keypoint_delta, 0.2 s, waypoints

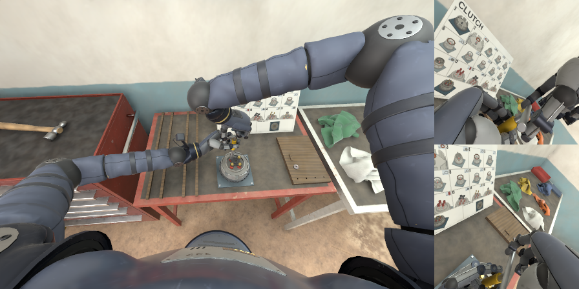R 61 428 344, 0 100 0, 95 0 32, 45, tips -1 6 122, 20 89 125, 6 44 74, -10 41 66, -22 39 60. L 69 470 338, 96 0 -27, -27 0 -96, 4, tips 15 -38 124, 21 -57 125, 4 -57 126, -9 -30 82, -21 -39 59. Base. Camera 1472, 0 82 58, 100 0 0

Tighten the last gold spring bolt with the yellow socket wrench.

R501497499512500486487500515t519501502i493499499m500500500r500500500l500500500 L499500501502499504499499495t501494500i500500500m500500500r500500500l500500500 B500500500
